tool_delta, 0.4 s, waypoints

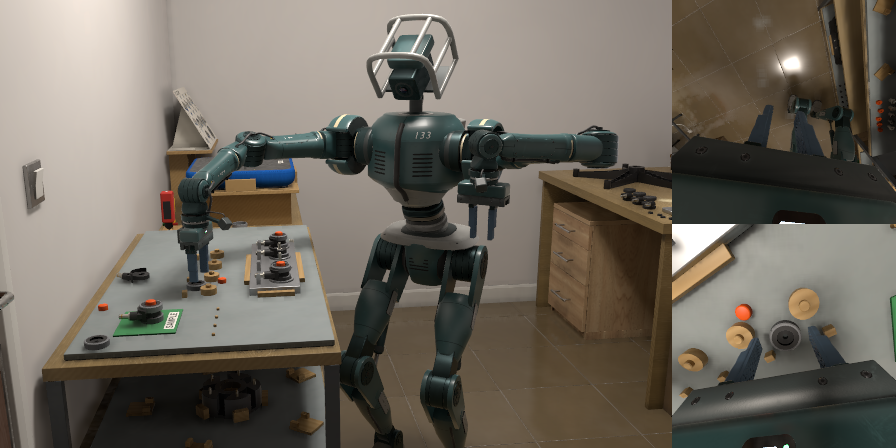R -351 528 1656, 0 100 0, -16 0 -99, 66. L 334 413 1561, 0 100 1, -87 -1 49, 31. Base. Camera 585, 0 24 97, 100 2 0

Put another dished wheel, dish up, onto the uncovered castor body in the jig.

R499500527500500500500 L500500500 B500500500
